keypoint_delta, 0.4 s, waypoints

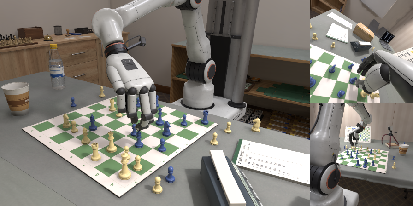R -41 324 652, 0 100 0, 58 0 -81, 22, tips 21 45 176, 33 88 178, 9 88 178, -14 57 94, -30 56 85. Base. Camera 415, 1 38 92, 100 -2 0

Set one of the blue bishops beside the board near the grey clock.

R501524499497501505502501497t500500500i500500500m500500500r500500500l501500500 B500500500
